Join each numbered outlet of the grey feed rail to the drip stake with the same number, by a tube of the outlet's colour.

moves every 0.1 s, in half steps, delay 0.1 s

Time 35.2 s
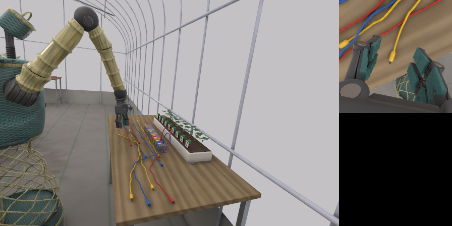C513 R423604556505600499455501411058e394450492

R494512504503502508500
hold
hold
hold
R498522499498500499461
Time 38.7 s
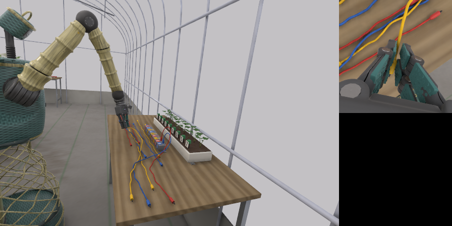C513 R432601553536590475452495412010e370442531

R548468484477492466500
R556474481477490466500e424532623
R565478481479488467500e450540603
R573484479481486466500e483542574
R577488476484484465500e515540546
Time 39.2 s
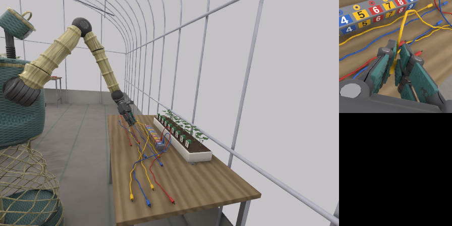C513 R447593548563569464458491410010e354449558

R578492474486482466500e547534513
R575496475490478466500e560534501
R573498479492476467500e564538498
R569500483493476465500e569544497
R565504486495478466500
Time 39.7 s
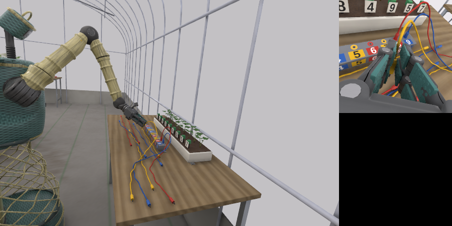C513 R467591542586543472472493404010e369458559

R565512486499476466500e569562510
R564518489501476467500e570574517
R558522496501476467500
R555528497501476467500
R548528497504478470500
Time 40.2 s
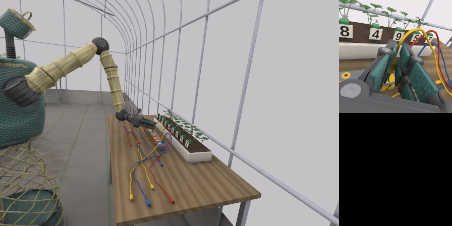C513 R483595540598515491491498400010e386477562

R538522497503484477500
R521514497503490486500
R507506499
hold
hold
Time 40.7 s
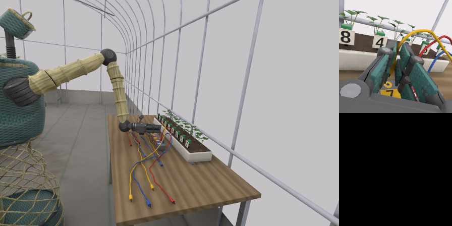C513 R490599540600501502502501400010e394487563

hold
hold
hold
hold
R499510497498500499500
R498522495
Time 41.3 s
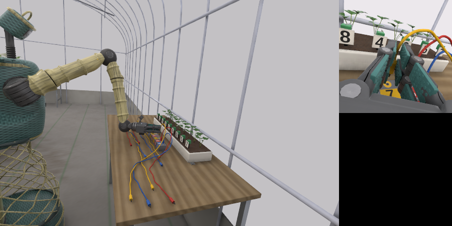C513 R490600540600501502502500400010e394488563

R497524496
R500518500
R502510501
R503508499
R503512499
